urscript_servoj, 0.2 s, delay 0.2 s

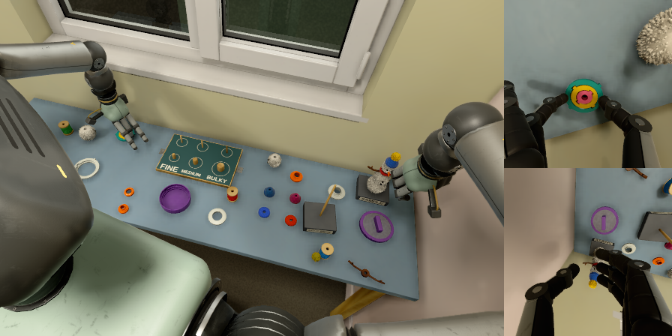R joints 124 64 -122 104 -75 -6 14, 578 -438 256, 35 -15 -93, -35 89 -28, 25, tips 0 -22 145, 23 20 147, 0 20 147, -23 20 147. L joints 90 53 -120 71 -62 9 4, 563 470 25, 1 0 -100, 29 96 0, 46, tips 0 25 146, 23 -103 129, 0 -38 147, -23 -101 131. Torso joints 698. Camera 50 -213 874, 54 20 -82, 40 -91 5
servoj([2.1698, 1.1181, -2.1291, 1.8198, -1.3056, -0.1000, 0.2359]) # right
rq_move(204) # right
set_thumb([0.000, -0.022, 0.145]) # right
set_index([0.023, 0.020, 0.147]) # right
set_middle([0.000, 0.020, 0.147]) # right
set_ring([-0.023, 0.020, 0.147]) # right
servoj([1.5783, 0.9200, -2.0860, 1.2369, -1.0756, 0.1600, 0.0614]) # left
rq_move(162) # left
set_thumb([0.000, 0.025, 0.146]) # left
set_index([0.023, -0.103, 0.129]) # left
set_middle([0.000, -0.038, 0.147]) # left
set_ring([-0.023, -0.101, 0.131]) # left
set_torso([0.698])

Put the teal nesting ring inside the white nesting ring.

servoj([2.1697, 1.1168, -2.1290, 1.8190, -1.3058, -0.0994, 0.2361]) # right
rq_move(203) # right
set_thumb([0.000, -0.023, 0.145]) # right
set_index([0.023, 0.021, 0.146]) # right
set_middle([0.000, 0.021, 0.146]) # right
set_ring([-0.023, 0.021, 0.146]) # right
servoj([1.5741, 0.9186, -2.0868, 1.2329, -1.0739, 0.1654, 0.0594]) # left
rq_move(201) # left
set_thumb([0.000, 0.016, 0.145]) # left
set_middle([0.000, -0.037, 0.147]) # left
set_ring([-0.023, -0.102, 0.129]) # left
